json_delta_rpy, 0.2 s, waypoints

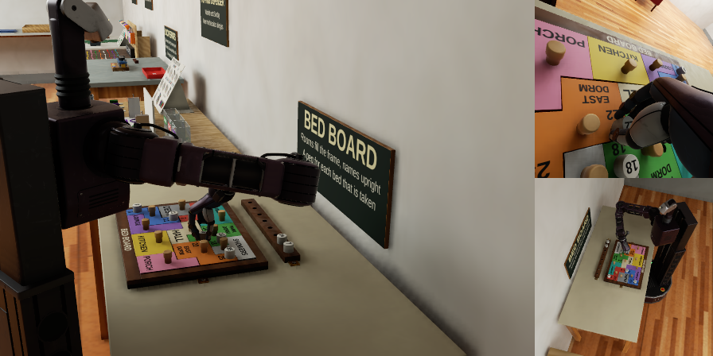R 332 -47 50, 1 -8 -100, -32 94 -8, 15, tips 12 29 105, 18 54 106, 1 59 106, -8 34 56, -18 33 50. Base. Camera -529 -1068 641, 69 65 -32, 68 -73 0

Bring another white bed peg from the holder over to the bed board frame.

{"arm": {"position": {"x": 0.6, "y": -0.9, "z": -2.0}, "rotation": {"roll": -0.2, "pitch": 0.2, "yaw": 0.0}, "grip": 0.00, "thumb": {"thumb_x": 0.2, "thumb_y": 12.8, "thumb_z": -4.0}, "index": {"index_x": -0.4, "index_y": -2.6, "index_z": -0.7}, "middle": {"middle_x": 1.0, "middle_y": -8.0, "middle_z": -2.0}, "ring": {"ring_x": 0.0, "ring_y": 0.2, "ring_z": 0.4}, "little": {"little_x": 0.2, "little_y": 0.0, "little_z": 0.1}}, "base": {"forward": 0.1, "left": 0.2, "turn_left": 0.0}}
